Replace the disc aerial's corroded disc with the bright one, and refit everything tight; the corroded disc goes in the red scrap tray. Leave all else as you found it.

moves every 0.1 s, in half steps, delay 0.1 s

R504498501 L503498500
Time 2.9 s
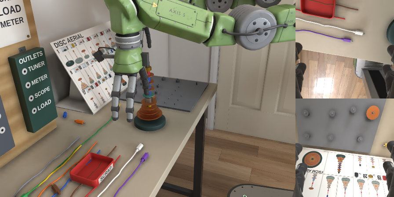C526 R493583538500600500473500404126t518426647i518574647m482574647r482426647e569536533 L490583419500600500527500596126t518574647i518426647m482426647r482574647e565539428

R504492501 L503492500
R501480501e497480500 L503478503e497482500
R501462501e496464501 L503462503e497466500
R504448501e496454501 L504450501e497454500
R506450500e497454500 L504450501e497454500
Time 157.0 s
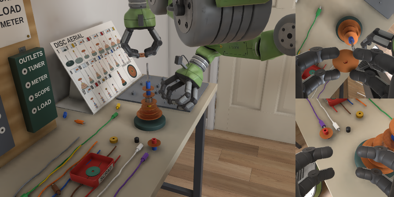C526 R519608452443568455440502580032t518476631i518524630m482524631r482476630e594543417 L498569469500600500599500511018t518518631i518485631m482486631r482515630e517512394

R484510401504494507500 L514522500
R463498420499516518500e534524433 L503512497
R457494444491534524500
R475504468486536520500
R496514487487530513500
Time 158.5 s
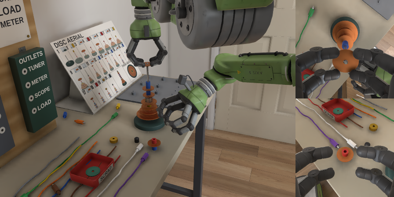C526 R512611435424556467460500592032t518476631i518524630m482524631r482476630e605549398 L500577470500600500599500511018t518518631i518485631m482486631r482515630e518516394

L500524497
L500520497
L500512497
hold
hold
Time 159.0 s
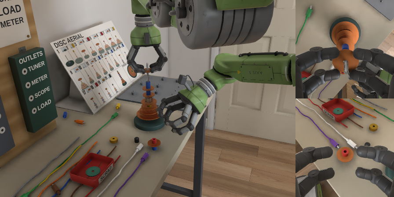C526 R512611435424556467460500592032t518476631i518524630m482524631r482476630e605549398 L500581470500600500599500511018t518518630i518485631m482486631r482515630e518518394

L501494496
L501490496
L501496499
L500506497
L501506496
hold
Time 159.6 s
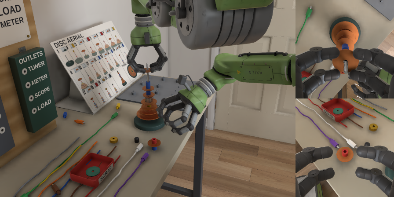C526 R512611435424556467460500592032t518476631i518524630m482524631r482476630e605549398 L500582470500600500599500511018t518518630i518485631m482486631r482515630e518518394

hold
hold
L500512497
L500524497
L500530497
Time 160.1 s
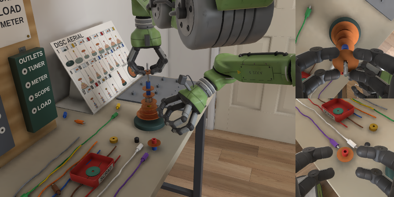C526 R512611435424556467460500592032t518476631i518524630m482524631r482476630e605549398 L500585470500600500599500511018t518518630i518485631m482486631r482515630e518519394

L500530497
L500528497
L500520497i500506497m500505497
L500508497t500499499i500502498m500501498r500498499
Lt500505500i500494499m500493499r500506500
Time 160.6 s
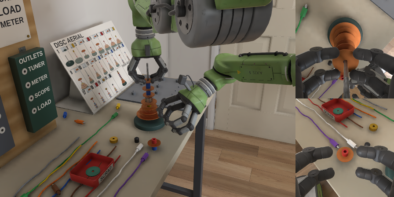C526 R512611435424556467460500592032t518476631i518524630m482524631r482476630e605549398 L500591470500600500599500511018t518518631i518485631m482486631r482515630e518521395

Lt500509500i500488499m500487500r500512500
Lt500510501i500487501m500486501r500513501
Lt500506501m500491501
L500500497t500502500i500496500r500503500
Li500499500m500499500
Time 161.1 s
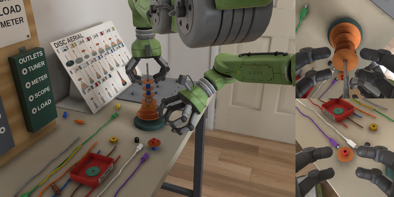C526 R512611435424556467460500592032t518476631i518524630m482524631r482476630e605549398 L500591470500600500599500511040t518528631i518472631m482472631r482528631e518521394

hold
hold
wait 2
L501476496
L501452496
L500436497
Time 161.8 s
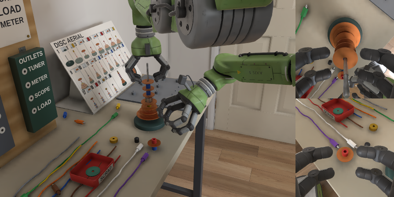C526 R512611435424556467460500592032t518476631i518524630m482524631r482476630e605549398 L500586470500600500599500511040t518528631i518472631m482472631r482528631e518520394

L500432497e499476504
L500426497
L493430496
L467442491
L439458483
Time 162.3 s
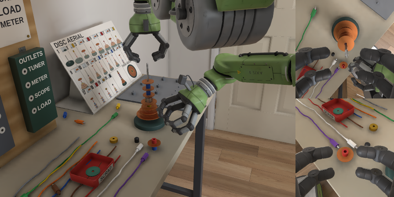C526 R512611435424556467460500592032t518476631i518524630m482524631r482476630e605549398 L499570470500600501599500511040t518528631i518472631m482472631r482528631e518514394

L419468477
L409472476
L408474475
L410476475
Re499498501 L425480477e459488502
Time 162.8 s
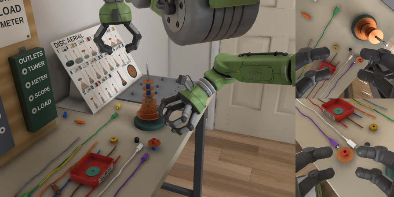C526 R512611435424556467460500592032t518476631i518524630m482524631r482476630e605549398 L474562464500600500599500511040t518528631i518472631m482472631r482528631e505507393

L442482483e469490501
L469490489e482492502
Le494496503
hold
R501498499
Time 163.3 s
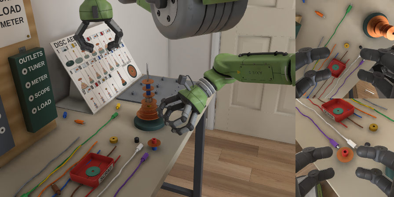C526 R512611435424556467460500592032t518476631i518524630m482524631r482476630e605549398 L466560461500600500599500511040t518528631i518472631m482472631r482528631e501506393

hold
L501498499
Lt500501502i500499502m500498502r500502502
Lt500511510i500489510m500489510r500511510
Lt500527516i500472516m500472516r500528516
Lt500539513i500465514m500465514r500535514
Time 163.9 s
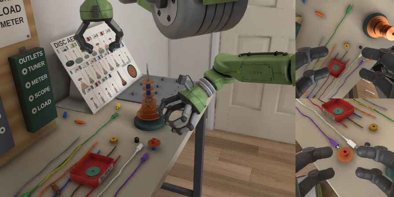C526 R512611435424556467460500592032t518476631i518524630m482524631r482476630e605549398 L466560462500600500599500511064t518540641i518460641m482460641r482540641e501506393

Li500470507m500470507r500530507
Lt500518500i500480500m500480500r500521500
Lt500508499r500510499
hold
hold
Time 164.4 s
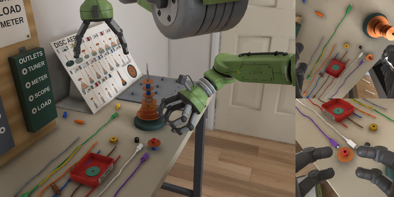C526 R512611435424556467460500592032t518476631i518524630m482524631r482476630e605549398 L466560462500600500599500511126t518573647i518427647m482427647r482573647e501506393

hold
R497516497
R493532496
R490544493
R489544495
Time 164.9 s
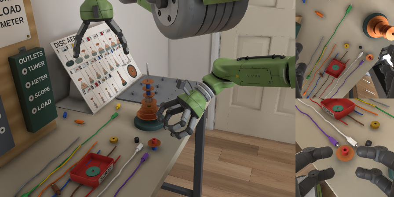C526 R510617434424556467460500592032t518476631i518524630m482524631r482476630e603550400 L466560462500600500599500511126t518574647i518427647m482427647r482574647e501506393

R484542490
R477534486
R473522485
R476512488
R477504489
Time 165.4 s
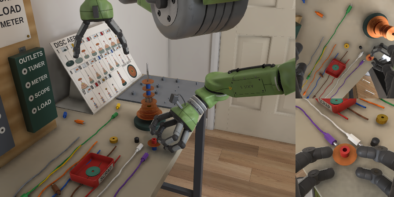C526 R504625432424556467460500592032t518476631i518524630m482524631r482476630e599553403 L466560462500600500599500511126t518574647i518427647m482427647r482574647e501506393

R479500488
R479498488
R480498489
R487498493
hold
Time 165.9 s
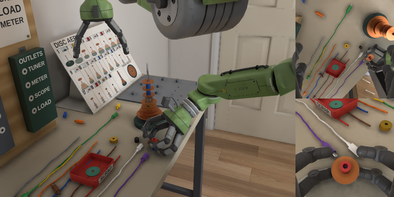C526 R499625429424556467460500592032t518476631i518524630m482524631r482476630e598553404 L466560462500600500599500511126t518574647i518427647m482427647r482574647e501506393

hold
Rt500503500i500498501m500497500r500503500
Rt500505500i500496501m500495500r500505500
Ri500495500m500495500
Rt500503500i500495500m500495500r500505500
Rt500502500i500495500m500495500r500505500
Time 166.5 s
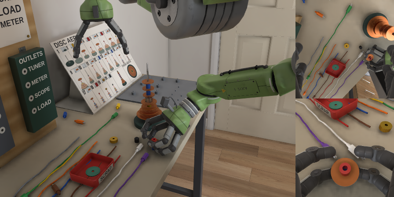C526 R499625429424556467460500592023t518481631i518520631m482519631r482480630e597553404 L466560462500600500599500511126t518574647i518427647m482427647r482574647e501506393

Rt500502500i500495500m500495500r500505500
Rt500503500i500495500m500495500r500505500
Rt500503500i500495500m500495500r500505500
Rt500504500i500495500m500495500r500505500
Rt500504500i500495500m500500499r500499500
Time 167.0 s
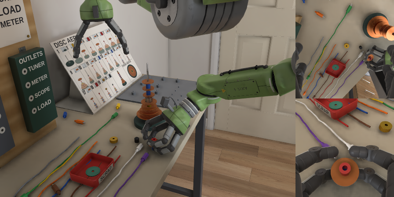C526 R499625429424556467460500592012t518485631i518513631m482514631r482486631e597553404 L466560462500600500599500511126t518574647i518427647m482427647r482574647e501506393

Rt500504500i500495500
Rt500504500i500495500m500501499r500499499
Rt500504500i500495500
Rt500504500i500496500
Rt500504500
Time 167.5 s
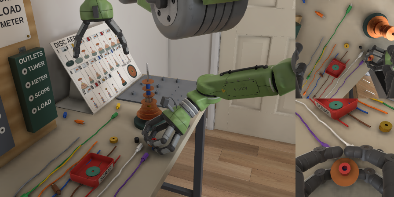C526 R499625429424556467460500592000t518491631i518506631m482514630r482485631e597553404 L466560462500600500599500511126t518574647i518427647m482427647r482574647e501506393

Rt500504499
Rt500501498i500496498m500497499r500503499
Ri500496497
Rt500501498i500495497m500496498r500504498
Rm500497499
Rm500497499
hold
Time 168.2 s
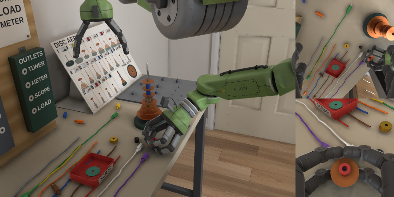C526 R499625429424556467460500592000t518492630i518504630m482513630r482486630e597553404 L466560462500600500599500511126t518574647i518427647m482427647r482574647e501506393

Rr500503499
R501494499
R501486499
R501478499
R500472497
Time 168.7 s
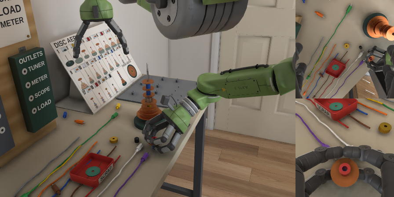C526 R499623429424556467460499592000t518492630i518504630m482513630r482486630e598552403 L466560462500600500599500511126t518574647i518427647m482427647r482574647e501506393

R500466497
R500456500i500497498
R501460499t500501499
R501466499
R500480497
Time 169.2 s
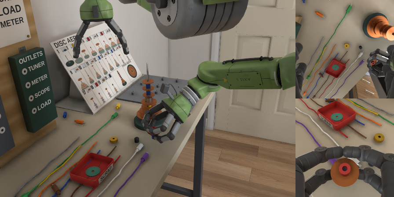C526 R499613429424556467460500592000t518492630i518504630m482513630r482486630e600550401 L466560462500600500599500511126t518574647i518427647m482427647r482574647e501506393

hold
hold
R501498499
R501496499 Lt500498500i500501500m500502500r500498500
R501480499 Lt500493500i500507500m500507500r500493500
R501458499 Lt500489500i500512500m500512500r500488500
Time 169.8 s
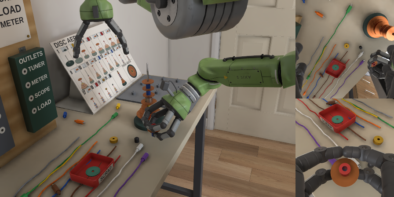C526 R499612429424556467460500592000t518492630i518504630m482513630r482486630e601549401 L466560462500600500599500511126t518573647i518427647m482428647r482572647e501506393

R501434499i500498499 Lt500489500i500511500m500511500r500489500
R500418497 Lt500491500i500511500m500511500r500489500
R500408497 Lt500494500i500511500m500511500r500489500
R500406497 Lt500495500i500511500m500511500r500489500
R500406500 Lt500495500i500511500m500511500r500489500
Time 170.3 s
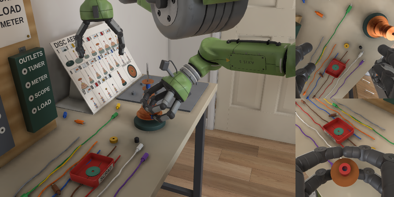C526 R499592429424556468461499592000t518492630i518504630m482513630r482486630e604544398 L466560462500600500599500511096t518558647i518445647m482446647r482555647e501506393

R500406500 Lt500493500i500511500m500511500r500489500
R500406508t500501499 Lt500492500i500511500m500511500r500489500
R499410518 Lt500492500i500511500m500511500r500489500
R496424541 Lt500491500i500512500m500512500r500488500
R494440561 Lt500491500i500512500m500512500r500488500
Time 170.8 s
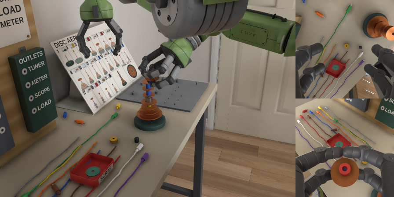C526 R499569432424556468461499592000t518491630i518504630m482513630r482486630e602537400 L466560462500600500599500511069t518547647i518461647m482462647r482539647e501506393

R494462578 Lt500491500i500512500m500512500r500488500
R493482588 Lt500490500i500506500m500506500r500494500
R493498591 Lt500488499i500506499m500506499r500494499
R493504591 Lt500487500r500496500
R494506581 Lt500497499i500507499m500507499r500494499
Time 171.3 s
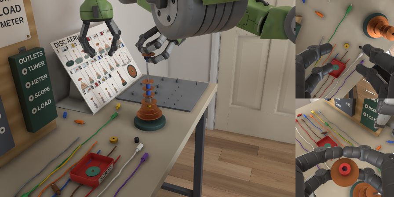C526 R497563454424556467460500592000t518491630i518504630m482513630r482486630e591533416 L466560462500600500599500511040t518531647i518474647m482475647r482526647e501506393

R497506569 Lt500499500i500501500m500501500r500499500
R498512545 Lt500498500r500499500
R499520521 Lt500493499i500504499m500504499r500495499
R500518506 Lt500497500i500499500m500499500r500501500
Lt500499500
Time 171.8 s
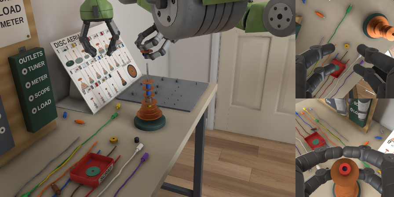C526 R496566468424556467460500592000t518491630i518504630m482513630r482486630e587532425 L466560462500600500599500511031t518525647i518477646m482478646r482522646e501506393

Lm500497501
hold
hold
R500504497
R501512496
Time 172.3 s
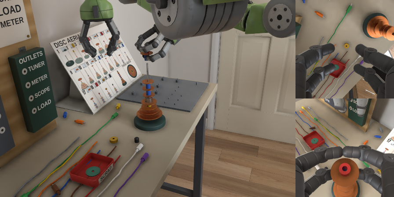C526 R496567468424556467460500592000t518491630i518504630m482513630r482486630e587533425 L466560462500600500599500511031t518524647i518477646m482476647r482523646e501506393

R501518496
R501520496
R501522499
R501522499
R501524499
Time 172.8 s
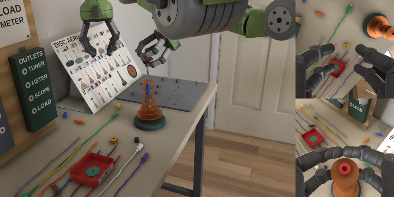C526 R496573468424556467460500592000t518491630i518504630m482513630r482486630e587535425 L466560462500600500599500511031t518524647i518477646m482476647r482523646e501506393

R501522496
R500514497
hold
Rt500502499
hold
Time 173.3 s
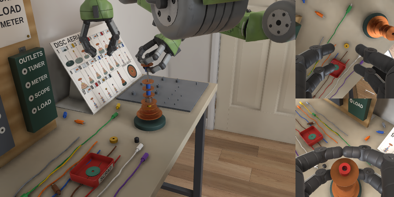C526 R496576468424556467460500592000t518491630i518504630m482513630r482486630e587536425 L466560462500600500599500511031t518524647i518477646m482476647r482523646e501506393

hold
R501506499
R503514497
R503522497
R501524499
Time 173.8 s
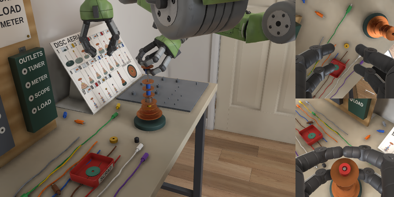C526 R496579468424556467460500592000t518492630i518504630m482513630r482486630e587537425 L466560462500600500599500511031t518524647i518477646m482476647r482523646e501506393

R500522497
R500518497
R501512496
R501502499
L501498496
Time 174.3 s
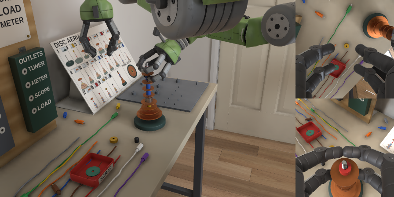C526 R496584468424556467460500592000t518492630i518504630m482513630r482486630e587538425 L466560462500600500599500511031t518524647i518477646m482476647r482523646e501506393

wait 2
R500492497
R501484496
R503484497
R501488499
R500494497
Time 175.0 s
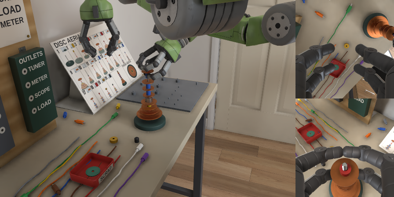C526 R496581468424556467460500592000t518492630i518504630m482513630r482486630e587537425 L466560462500600500599500511031t518524647i518477646m482476647r482523646e501506393

hold
R500502497
R500508497
R500512497
R501510496t500501500
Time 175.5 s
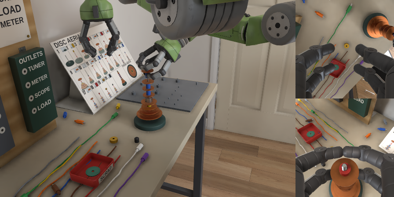C526 R496582468424556467460500592000t518492630i518504630m482513630r482486630e587538425 L466560462500600500599500511031t518524647i518477646m482476647r482523646e501506393

R501506499t500501500
Rt500501499
R500498497
hold
hold
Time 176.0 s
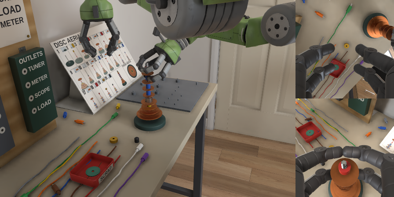C526 R496584468424556467460500592000t518491630i518504630m482513630r482486630e587538425 L466560462500600500599500511031t518524647i518477646m482476647r482523646e501506393

R500492497
R500484497
R500484497
R503488497
R503494497
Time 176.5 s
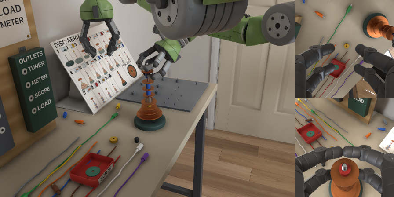C526 R496581468424556467460500592000t518491630i518504630m482513630r482486630e587537425 L466560462500600500599500511031t518524647i518477646m482476647r482523646e501506393

hold
R501502499
R501508499
R501512499
R500510497
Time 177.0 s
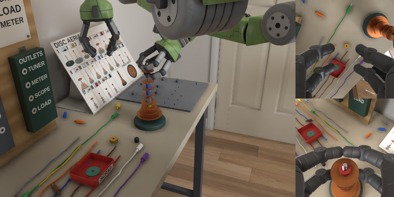C526 R496582468424556467460500592000t518491630i518504630m482513630r482486630e587537425 L466560462500600500599500511031t518524647i518477646m482476647r482523646e501506393

R500506497
hold
hold
hold
R503502497
R503506497
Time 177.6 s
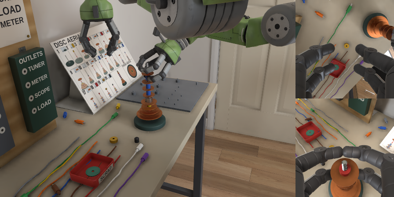C526 R496584468424556467460500592000t518491630i518504630m482513630r482486630e587538425 L466560462500600500599500511031t518524647i518477646m482476647r482523646e501506393

Rt500497500i500503499m500500499r500500499
Rt500490501i500513501m500506500r500494500
Rt500485500i500519500m500510500r500490500e497510506
R500498497t500488501i500517501m500510501
Rt500493500
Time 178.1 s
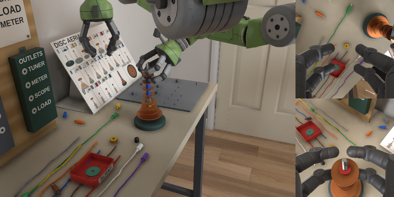C526 R496585468424556467460500592022t518480631i518517630m482520630r482480630e587539425 L466560462500600500599500511031t518524647i518477646m482476647r482523646e501506393

Rt500498500i500504500m500503500
hold
hold
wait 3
R517500505 L504518490500490500500
R533500512 L508542480500478500500
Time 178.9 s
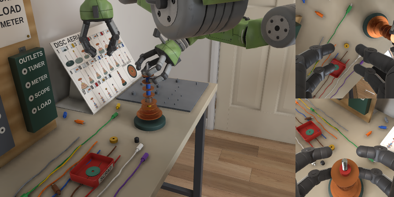C526 R496585468424556467460500592032t518476631i518524631m482524631r482476630e587539425 L466560462500600500599500511031t518524647i518477646m482476647r482523646e501507392

R544498515 L514568469500464500500
R550496518 L518584462500452500500
R560498522501498501500e509496506 L520598456499444501500e519568463
R564500526506496503500t500498500i500502500m500502500r500498500e520504511 L520600453499438501500e511544480
R548504519517486508500i500503500r500497500e510504507 L520600453500434500500e519560460
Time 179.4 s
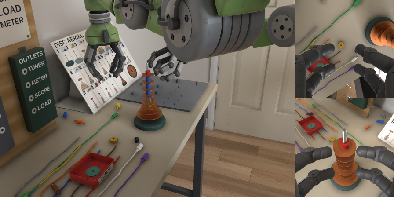C526 R507585473424556467460499592032t518476631i518524631m482524631r482476630e591539426 L470578454500600500590500544031t518524647i518477646m482476647r482523646e505518385

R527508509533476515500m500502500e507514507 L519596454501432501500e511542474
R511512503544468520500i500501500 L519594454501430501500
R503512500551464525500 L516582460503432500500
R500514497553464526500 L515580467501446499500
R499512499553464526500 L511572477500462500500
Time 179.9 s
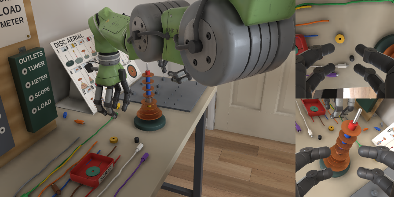C526 R515587476423554467444466575037t518474631i518526631m482526631r482474630e594543426 L475603443500600500547500588031t518524647i518477646m482476647r482524646e510529375

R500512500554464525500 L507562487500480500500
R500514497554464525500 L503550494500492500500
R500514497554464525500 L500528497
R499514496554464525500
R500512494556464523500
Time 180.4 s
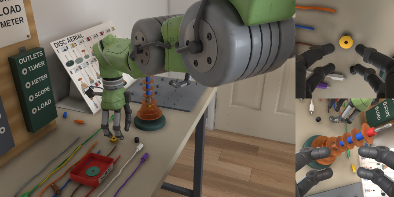C526 R514591476421552467439426528037t518474631i518526631m482526631r482474630e594547426 L476618441501600499530500596031t518524647i518476646m482476647r482524646e510534375

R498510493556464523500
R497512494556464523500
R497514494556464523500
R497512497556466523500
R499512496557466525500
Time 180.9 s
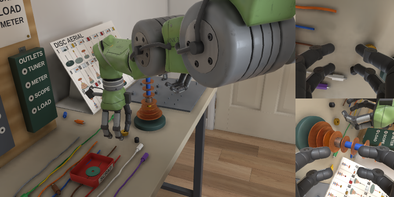C526 R513595475421551467461416463037t518474631i518526631m482526631r482474630e594551426 L476618441500600500530500595031t518524647i518476646m482476647r482524646e510534374

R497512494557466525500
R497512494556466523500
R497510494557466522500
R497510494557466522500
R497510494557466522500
